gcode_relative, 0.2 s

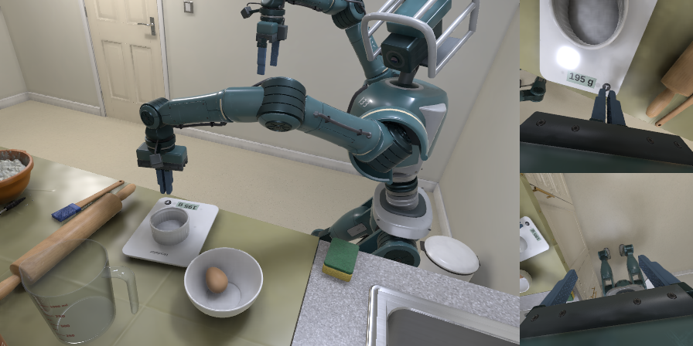R 414 43 1244, 0 0 -100, 0 -100 0, 110. L 558 389 979, -1 -1 -100, 97 24 -1, 5. Camera 134 966 1473, 24 -81 -53, -94 -33 7

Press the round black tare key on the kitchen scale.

T2 G91 G1 X0.0 Y0.0 Z0.0 A0.0 B0.0 C0.0 S0.8
